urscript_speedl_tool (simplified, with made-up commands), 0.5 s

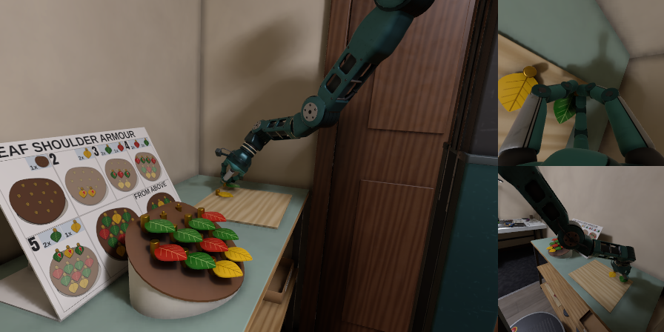R -80 305 1118, -50 75 44, 30 -33 90, 4, tips 0 -14 152, 0 0 149, -14 8 152. Base. Camera 356, 1 22 98, 100 -5 0

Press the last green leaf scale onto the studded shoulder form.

speedl(in_tool([0.067, -0.128, -0.143, -0.03, 0.01, 0.03]), a=5)
rq_move(255)
set_thumb([0.000, 0.000, 0.000])
set_index([0.003, 0.001, 0.001])
set_middle([-0.002, -0.002, 0.000])
set_base([0.000, 0.000, 0.000])
